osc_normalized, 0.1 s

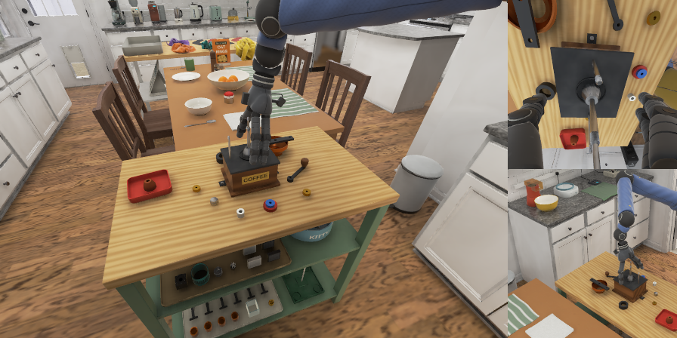R 761 -17 139, -14 23 -96, -95 -29 7, 152, tips 0 -91 177, 15 90 178, -15 90 178. Base. Head -3 38. Camera 143 -8 525, 79 -3 -62, -4 -100 0

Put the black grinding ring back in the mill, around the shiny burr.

[0.003, 0.003, 0.021, -0.006, 0.001, 0.014, -1.00, 0.000, 0.029, 0.000, 0.000, -0.028, -0.001, 0.000, -0.025, -0.001, 0.000, 0.000, 0.000, 0.000, 0.000]
